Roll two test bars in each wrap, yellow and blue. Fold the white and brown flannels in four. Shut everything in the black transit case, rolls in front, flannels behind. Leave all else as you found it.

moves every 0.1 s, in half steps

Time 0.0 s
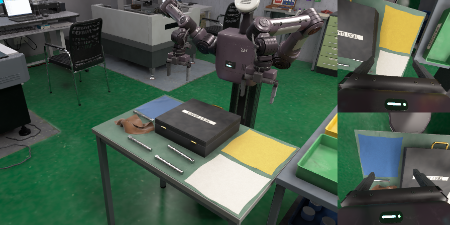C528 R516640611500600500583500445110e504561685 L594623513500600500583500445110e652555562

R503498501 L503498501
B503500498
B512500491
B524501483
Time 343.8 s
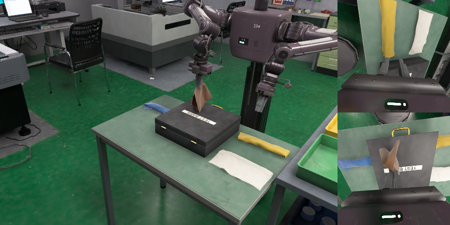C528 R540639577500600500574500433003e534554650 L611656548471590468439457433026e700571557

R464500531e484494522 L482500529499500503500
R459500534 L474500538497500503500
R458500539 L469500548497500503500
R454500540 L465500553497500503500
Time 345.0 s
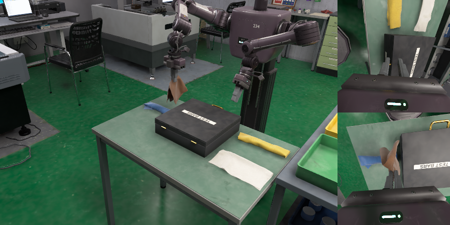C528 R509641601500600500574500433003e520552673 L588659581464585460444447437023e647565554

R457502537 L476508535e426478537
R461500536 L478512530497500503500e434480536
R464500533 L478516530497500503500e441496532
R469500529 L478518530497500503497e440504536
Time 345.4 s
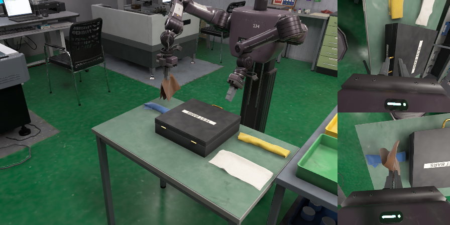C528 R500642609500600500574500433003e518553680 L582662588462582458445443438023e631561562

R476500523 L479522528497500503500e446506534
R480500517 L481524527497500505500e449504537
R487500513 L483524524497498505500e450502541
R494498508 L485522519497498503500e457510537
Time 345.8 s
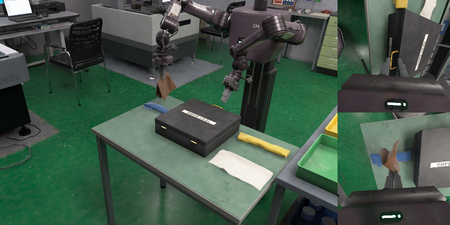C528 R495642613500600500574500433003e517553682 L577667593460580456448440439020e619562572

L487520519497500503500
L490518516
L495512510
L498506507498500501500
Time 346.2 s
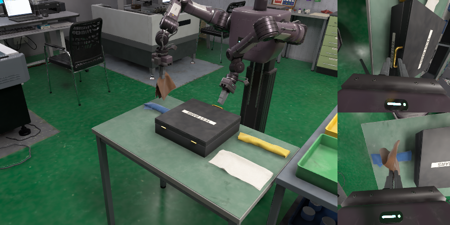C528 R494642613500600500574500433003e517553683 L574671597459579455448439440020e613566576

R503498501
hold
L503500501
hold
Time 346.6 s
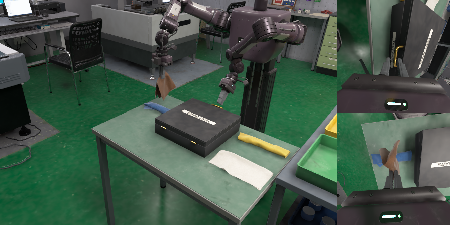C528 R494642614500600500574500433003e517553683 L574672597459579454449438440020e612566577

hold
hold
R506498498 L504498501
hold
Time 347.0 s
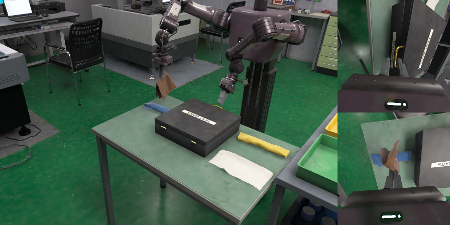C528 R494642613500600500574500433003e517553682 L574672597459579454449438440020e612566577

L504498499
R504498501
hold
hold
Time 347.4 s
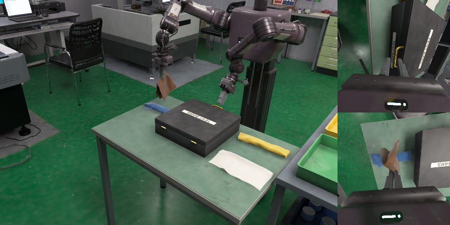C528 R495642613500600500574500433003e517553682 L574672597459579454449438440020e612566577

hold
hold
hold
hold
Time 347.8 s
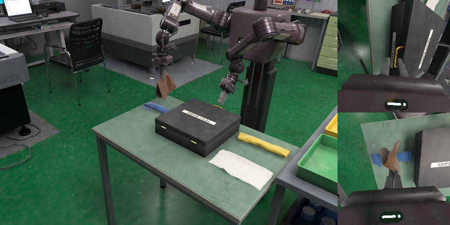C528 R495642613500600500574500433003e517553682 L574672597459579454449438440020e612566577

hold
L502502499
L499504496
L496506493
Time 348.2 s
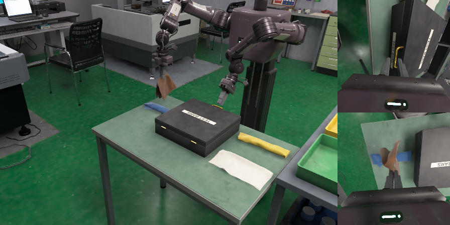C528 R495642613500600500574500433003e517553682 L573672596459579454449438440020e612567577

L496506493
L498508492
L496512493
L496514493
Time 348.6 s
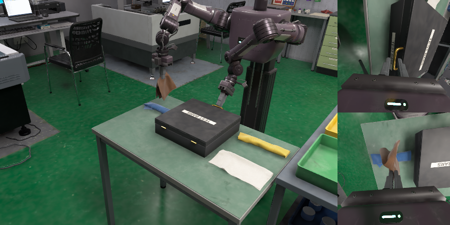C528 R495642613500600500574500433003e517553682 L572675595459579454449438440020e613568576

L495512491
L496510493
L499508496
hold
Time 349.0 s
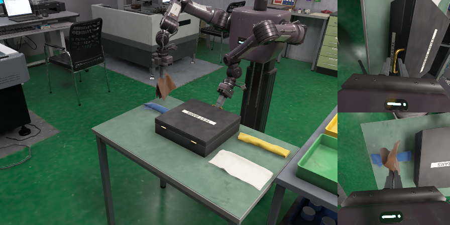C528 R495642613500600500574500433003e517553682 L571677593459579454448438440020e613569575

hold
hold
L503498501501500502497
hold
L502498499
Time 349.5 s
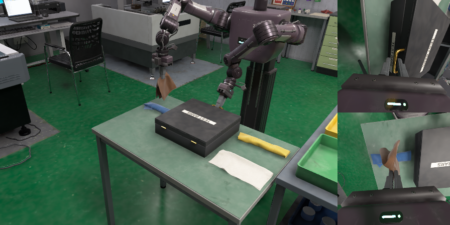C528 R495642613500600500574500433003e517553682 L571677593459579454449438440019e613570575

L500496500
L500496500500500500494
L502498499
L502498499500500500497
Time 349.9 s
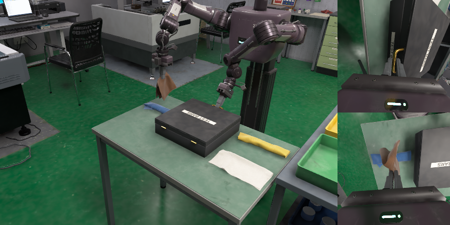C528 R495642613500600500574500433003e517553682 L570677593459578454449438440008e613569575

hold
hold
hold
L504500501500500500497
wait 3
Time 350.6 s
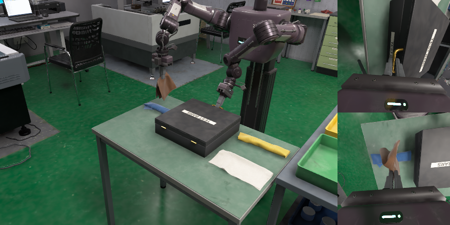C528 R495642613500600500574500433003e517553682 L570677593459579454449438440008e614569574

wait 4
L504496501
L504492501
L504486501
L504480501499502498500
L503476501e508478498
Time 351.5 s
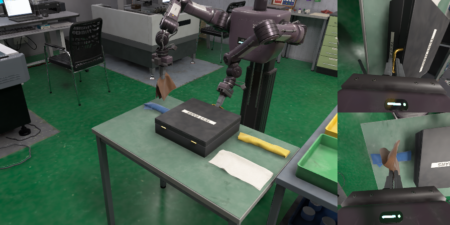C528 R494642613500600500574500433003e517553683 L570675593459579455449439440008e614568574

L503474501500500500500e508478498
L503482501
L503486501
L503486501
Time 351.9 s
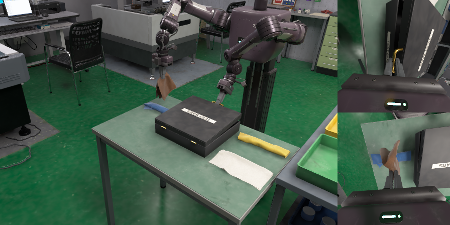C528 R495642613500600500574500433003e517553682 L570671592460580455449439439008e616564574

L503486501500502500500
hold
hold
hold
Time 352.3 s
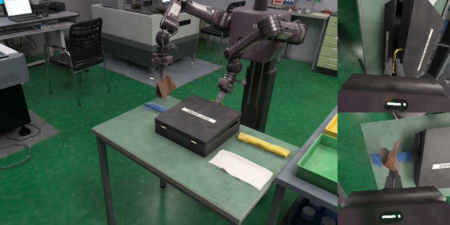C528 R495642613500600500574500433003e517553682 L570670592460580455448440439008e616563573

hold
hold
L503488501
L502478499
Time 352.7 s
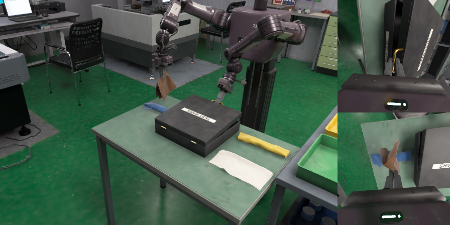C528 R495642613500600500574500433003e517553682 L570669592460580455448440439008e617563573

L501472497502500499500
L499468498
L499464496
L498462494500502500500
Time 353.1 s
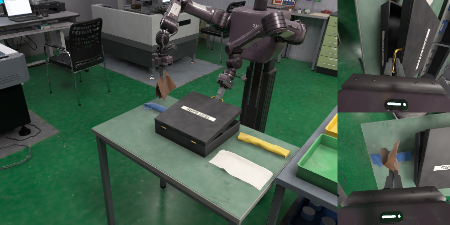C528 R495642613500600500574500433003e517553683 L569663591460580456448441439008e620558571

L496458493499502498500e522470495
L496456493499500498500
L493454492500500500500
L493454490502502499500
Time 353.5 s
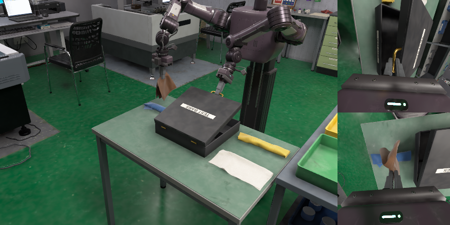C528 R495642613500600500574500433003e517553683 L567654589462581456447442438008e625552570

L491450486
L489450485500500500500
L488448483500500500500
L486448482502500499500e528476497
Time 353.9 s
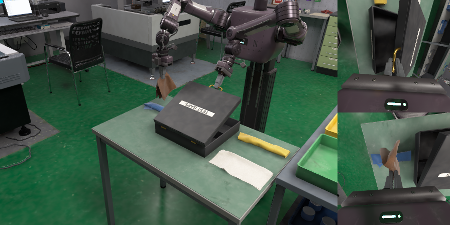C528 R495642613500600500574500433003e517553683 L564643586462582458446443438008e632547569

L485448480
L483448478500500500500
L482452476500500500500
L479452475502500499500
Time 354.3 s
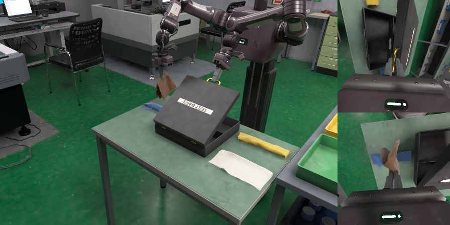C528 R495642613500600500574500433003e517553683 L560632581463583459446445437008e637543568

L479452473
L478454471
L478456469500500500500
L478460469502500499500e504490505
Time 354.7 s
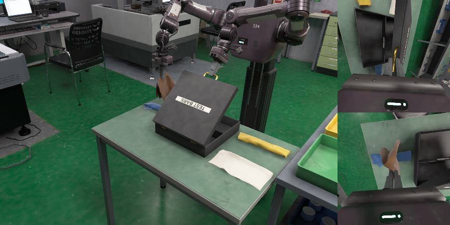C528 R495642613500600500574500433003e517553682 L555622575464584460445446436008e640541568

L476462470
L476464470500500500500
L478466469
L478468469502500499500
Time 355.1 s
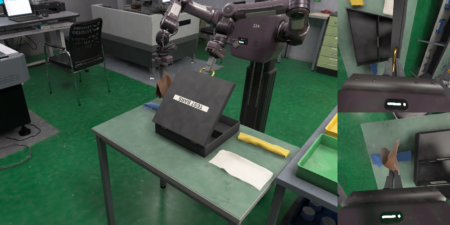C528 R495642613500600500574500433003e517553682 L549615568465585461444448436008e640539569

L478472469
L478474471
L481478475500498500500
L481478475
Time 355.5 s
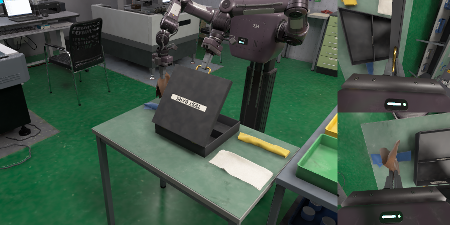C528 R495642613500600500574500433003e517553682 L544609562466586462444449435008e638538571

L484482476500500500500
L485484480500500500500
L488486483
L491488484
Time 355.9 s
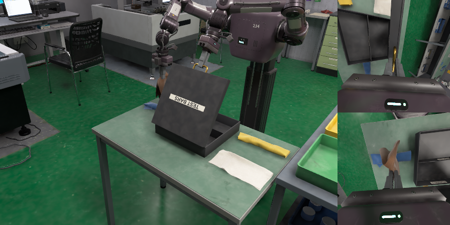C528 R495642613500600500574500433003e517553682 L540606558466587463443450435008e636538572

Le490498507
hold
L504498501
hold
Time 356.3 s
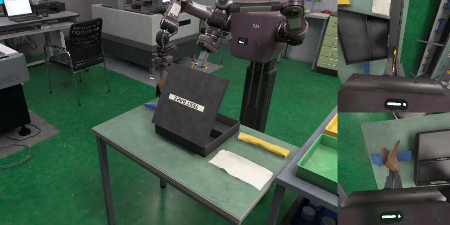C528 R495642613500600500574500433003e517553683 L539605557466586463443450435008e636538573

hold
hold
hold
hold
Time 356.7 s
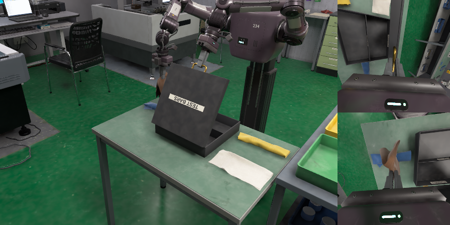C528 R495642613500600500574500433003e517553683 L539605556466586463443450435008e636538573

L504498501
L507498502 B501500500
L508498506 B503500500
L511498507 B505500500
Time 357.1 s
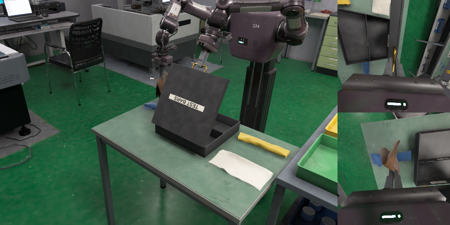C528 R494642613500600500574500433003e516553682 L539605557466586462443449435008e636538572

L511498509 B507500500
L514498510502498499500 B508500500
L515498514 B509500500
L518498515 B510500500
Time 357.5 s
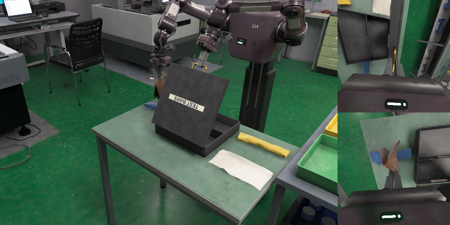C528 R492642610500600500574500433003e514553680 L539605556467587463443450434008e635537570

L518498517 B511500500
L521498519 B512500500
L521498520 B513500500
L522498522 B514500500
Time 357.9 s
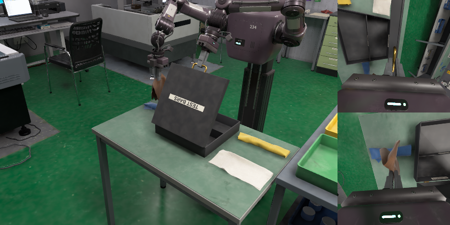C528 R489642606500600500574500433003e511553676 L539605557467587463443450434008e633536565

L524498524 B515500500
L524498524 B515500500
L524498524 B516500500
L525498526e509492503 B516500500
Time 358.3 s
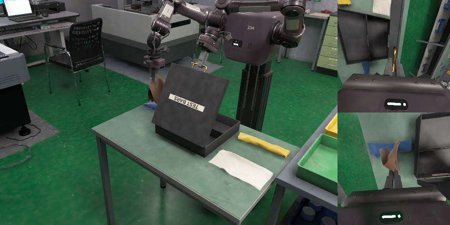C528 R484642601500600500574500433003e506553671 L539605557467587463443450434008e631536559

L525498526 B517500500
L525498526 B516500500
L525498526 B516500500
L525498526 B516500500
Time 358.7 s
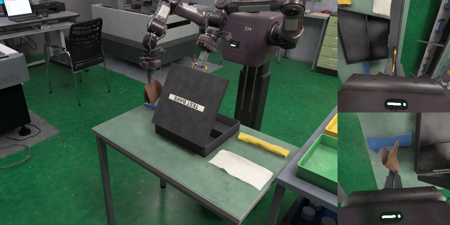C528 R479642596500600500574500433003e501553665 L539605557467587463443450434008e629534554

L525498526 B516500500
L523498524 B515501500
L522498522 B515501500
L521498520 B514500500
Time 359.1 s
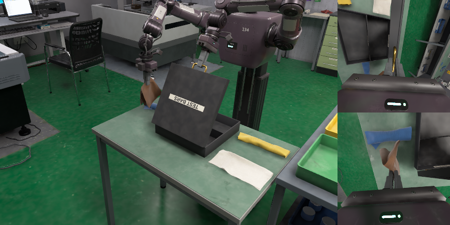C528 R475642591500600500574500433003e497553660 L539605557466587463443450434008e626533549

L521498519 B513500500
L521498519 B511500500
L518498515 B510500500
L517498513 B510500500
